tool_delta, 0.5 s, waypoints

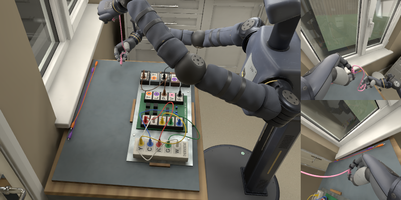R -136 855 1122, 3 19 -98, -96 27 2, 0, tips 11 39 123, 20 58 126, 6 45 63, -10 42 56, -22 41 51. L -145 569 1027, 9 81 58, 98 3 -19, 0, tips 15 -37 124, 16 -59 126, 7 -45 63, -10 -43 56, -22 -42 51. Base. Camera 977, 0 71 70, 100 -1 0

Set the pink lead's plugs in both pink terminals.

R542473479507474485500t508508498i497492497m500500500r499501500l500501500 L442516491501496495501t501490497i502511497m500500501r500500500l501501501 B500500500
